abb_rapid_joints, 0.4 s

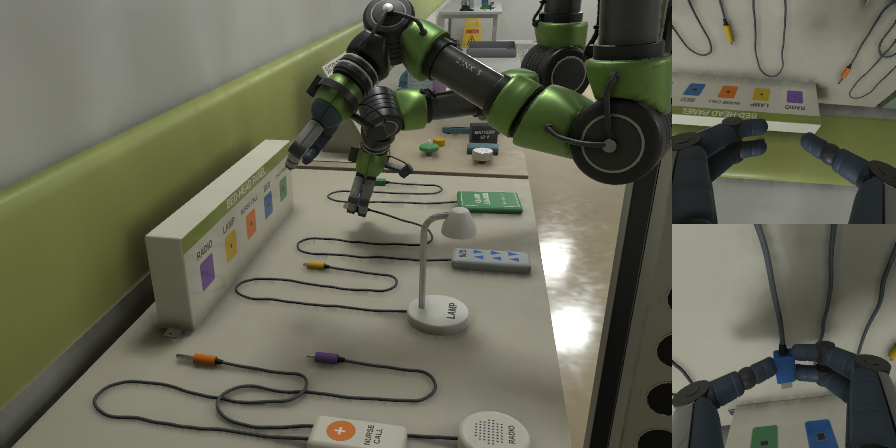R joints -23 -8 95 -39 -91 -61, 434 -151 46, 24 5 -97, -1 100 5, 12, tips 0 -14 126, 12 15 130, -12 15 130. L joints -25 -14 128 -50 -96 -68, 467 171 250, 59 -2 -81, 4 100 0, 32, tips 0 25 130, 12 -24 131, -12 -24 131. Torso joints 806. Base. Camera 205 1013 523, 21 -90 -39, -98 -22 -3
T_ROB_R: MoveAbsJ [-23.5,-8.0,95.1,-39.0,-91.4,-61.4], vmax, fine, tool0;
T_ROB_R: g_MoveTo 12.2;
T_ROB_R: Set_thumb [0.0,-14.2,126.3];
T_ROB_R: Set_index [11.5,15.0,129.6];
T_ROB_R: Set_middle [-11.5,15.1,129.6];
T_ROB_L: MoveAbsJ [-24.6,-13.5,127.8,-50.4,-95.6,-67.9], vmax, fine, tool0;
T_ROB_L: g_MoveTo 31.6;
T_ROB_L: Set_thumb [0.0,24.8,129.5];
T_ROB_L: Set_index [11.5,-23.9,130.6];
T_ROB_L: Set_middle [-11.5,-23.9,130.6];
Set_torso [805.8];
Set_base [0.0,0.0,0.0];

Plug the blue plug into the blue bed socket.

T_ROB_R: MoveAbsJ [-24.4,0.8,90.0,-39.6,-90.2,-60.4], vmax, fine, tool0;
T_ROB_R: g_MoveTo 0.0;
T_ROB_R: Set_thumb [0.0,4.6,114.4];
T_ROB_R: Set_index [11.5,-1.9,120.3];
T_ROB_R: Set_middle [-11.5,-1.8,120.3];
T_ROB_L: MoveAbsJ [-24.5,-13.4,127.7,-50.3,-95.6,-67.9], vmax, fine, tool0;
T_ROB_L: Set_thumb [0.0,25.0,129.6];
T_ROB_L: Set_index [11.5,-24.2,130.7];
T_ROB_L: Set_middle [-11.5,-24.2,130.7];
Set_base [0.1,-0.1,0.0];
